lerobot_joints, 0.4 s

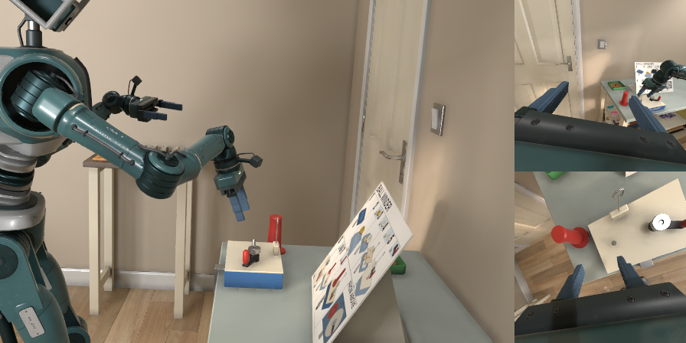R joints 57 28 -64 92 -135 89 82, 548 -127 933, 34 -2 -94, -44 -88 -14, 60. L joints -16 35 35 132 -88 49 -43, 421 307 1146, 83 -55 -7, -55 -82 -17, 110. Torso joints 461. Base. Camera 118 -1557 1363, 30 93 -21, 95 -30 5
{"right_j1.pos": 57.2, "right_j2.pos": 27.7, "right_j3.pos": -63.7, "right_j4.pos": 91.8, "right_j5.pos": -135.5, "right_j6.pos": 88.5, "right_j7.pos": 81.8, "right_grip.pos": 54, "left_j1.pos": -16.2, "left_j2.pos": 35.3, "left_j3.pos": 34.9, "left_j4.pos": 131.7, "left_j5.pos": -88.0, "left_j6.pos": 49.3, "left_j7.pos": -43.2, "left_grip.pos": 100, "t1.pos": 460.9, "forward.pos": 0.0, "left.pos": 0.0, "turn_left.pos": 0.0}

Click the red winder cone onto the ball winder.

{"right_j1.pos": 59.8, "right_j2.pos": 25.6, "right_j3.pos": -66.9, "right_j4.pos": 87.0, "right_j5.pos": -136.0, "right_j6.pos": 80.2, "right_j7.pos": 65.9, "right_grip.pos": 54, "left_j1.pos": -16.2, "left_j2.pos": 35.3, "left_j3.pos": 34.9, "left_j4.pos": 131.7, "left_j5.pos": -88.0, "left_j6.pos": 49.3, "left_j7.pos": -43.2, "left_grip.pos": 100, "t1.pos": 460.9, "forward.pos": 0.0, "left.pos": 0.0, "turn_left.pos": 0.0}
